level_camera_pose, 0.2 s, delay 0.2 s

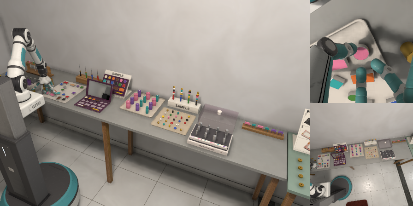R -916 1182 1947, 0 100 0, 26 0 96, 32, tips 0 -24 147, 113 -37 129, 14 19 147, -14 19 147, -113 -36 129. Base. Camera 1219, 2 55 84, 100 -4 0
R271796737500600500526500596032t500500500i500500500m500500500r500500500l500500500 B500500500

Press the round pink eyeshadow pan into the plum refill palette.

R271798737500600500526500596020t500505499i500501500m497496499r503496499
